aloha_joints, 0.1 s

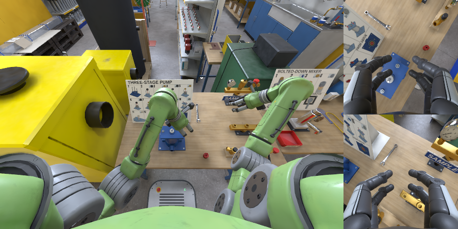R joints 35 -12 83 56 90 -145 95, 517 -358 226, 44 29 -85, 55 -84 0, 33, tips 18 -25 147, 18 25 147, -18 24 147, -18 -24 146. L joints -34 -39 95 74 66 -142 124, 385 -61 214, 18 -34 -92, -87 -49 1, 43, tips 18 32 146, 18 -27 146, -18 -27 146, -18 27 146. Torso joints 743. Base. Head 0 55. Camera 104 -1 719, 57 0 -82, 0 -100 0
[-0.588, -0.677, 1.661, 1.296, 1.160, -2.475, 2.172, 0.34, 0.018, 0.032, 0.146, 0.018, -0.027, 0.146, -0.018, -0.027, 0.146, -0.018, 0.027, 0.146, 0.617, -0.207, 1.447, 0.984, 1.564, -2.537, 1.665, 0.26, 0.018, -0.025, 0.147, 0.018, 0.025, 0.147, -0.018, 0.024, 0.147, -0.018, -0.024, 0.146, 0.743, 0.000, 0.000, 0.000, 0.000, 0.959]

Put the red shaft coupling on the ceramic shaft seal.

[-0.698, -0.644, 1.600, 1.326, 1.124, -2.381, 2.114, 0.35, 0.018, 0.030, 0.146, 0.018, -0.030, 0.147, -0.018, -0.030, 0.147, -0.018, 0.030, 0.147, 0.689, -0.051, 1.394, 0.840, 1.590, -2.559, 1.588, 0.27, 0.018, -0.025, 0.147, 0.018, 0.025, 0.147, -0.018, 0.023, 0.146, -0.018, -0.024, 0.146, 0.743, 0.000, 0.000, 0.000, 0.000, 0.959]
